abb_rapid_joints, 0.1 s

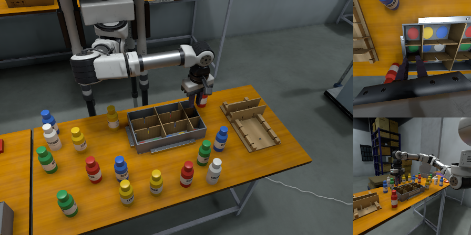R joints 27 109 -79 111 -68 92 75, 615 232 126, 0 1 -100, 18 -98 -1, 20. Torso joints 594. Base. Camera 1255 -124 824, -62 28 -73, 34 94 6
MoveAbsJ [27.4,109.4,-79.4,110.8,-68.0,92.2,75.2], vmax, fine, tool0;
g_MoveTo 20.1;
Set_torso [594.5];
Set_base [0.0,0.0,0.0];

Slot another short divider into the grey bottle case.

MoveAbsJ [22.2,108.8,-80.1,107.4,-69.0,93.1,67.5], vmax, fine, tool0;
g_MoveTo 23.1;
